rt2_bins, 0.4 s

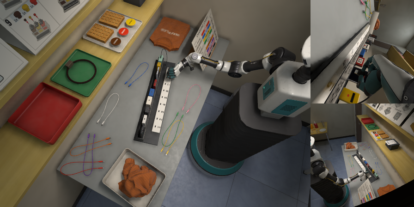R 631 -251 104, 91 1 -41, -1 100 1, 5, tips 19 33 106, 19 59 108, 6 45 63, -10 43 56, -22 42 51. Base. Camera 564 646 1352, 7 -45 -89, -98 -20 2

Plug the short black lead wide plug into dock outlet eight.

0 127 128 108 127 129 128 255 128 128 128 128 128 128 128 128 128 128 128 128 128 128 128 128 128 128
